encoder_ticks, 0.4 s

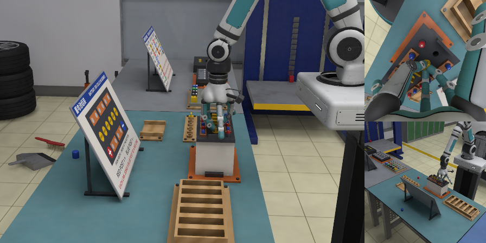R joints 12 20 134 -1 26 5, 419 -79 159, 0 0 -100, 96 -29 0, 6, tips 0 -6 146, 113 -37 129, 5 10 145, -9 13 147, -113 -37 129. Torso joints 774. Base. Camera 587 1311 684, -4 -94 -34, -100 4 1
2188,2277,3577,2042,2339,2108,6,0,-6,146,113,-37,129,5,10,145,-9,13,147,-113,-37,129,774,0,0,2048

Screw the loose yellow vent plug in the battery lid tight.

2185,2281,3571,2041,2341,2655,0,0,12,134,113,-36,129,-1,-2,137,-1,2,140,-113,-36,129,774,0,0,2048
